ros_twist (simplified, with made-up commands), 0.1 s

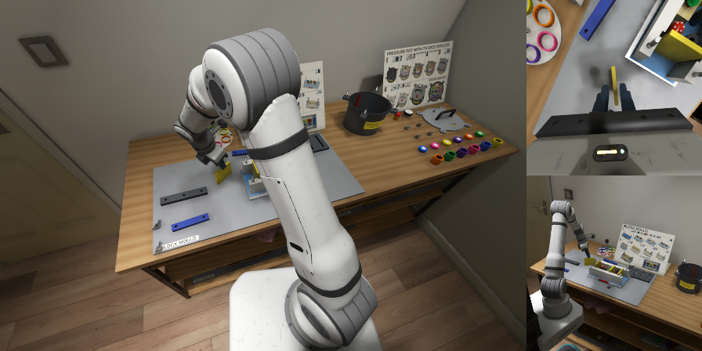R 539 248 98, 21 -20 -96, -68 -73 0, 20. Base. Camera 0 143 678, 63 -6 -77, -10 -99 0

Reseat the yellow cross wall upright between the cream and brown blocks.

twist: {linear: {x: 0.021, y: -0.016, z: 0.010}, angular: {x: 0.33, y: 0.41, z: 0.00}}
gripper: {position: 0.020}
cmd_vel: {linear: {x: 0.000, y: 0.000}, angular: {z: 0.00}}
